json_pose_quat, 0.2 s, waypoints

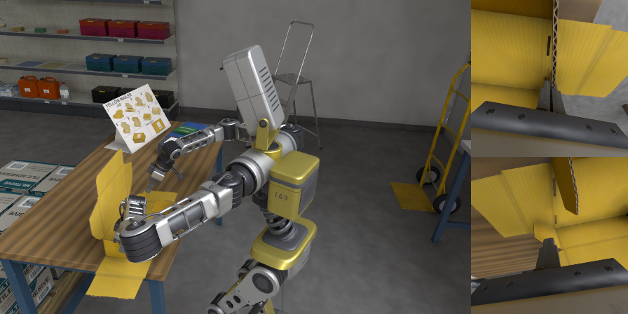R 509 112 907, 39 32 -86, -56 83 5, 0. L 380 369 852, 30 12 -95, -36 93 0, 2. Base. Camera -433 944 1723, 47 -74 -48, -84 -54 3
{"right": {"position": [0.509, 0.112, 0.907], "rotation": [0.242, -0.274, 0.925, 0.102], "gripper": 0.000}, "left": {"position": [0.380, 0.369, 0.852], "rotation": [0.162, -0.182, 0.969, 0.031], "gripper": 0.002}, "base": [0.000, 0.000, 0.000]}

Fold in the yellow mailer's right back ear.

{"right": {"position": [0.556, 0.098, 0.902], "rotation": [0.221, -0.339, 0.903, 0.144], "gripper": 0.001}, "left": {"position": [0.381, 0.370, 0.841], "rotation": [0.142, -0.175, 0.974, 0.023], "gripper": 0.000}}
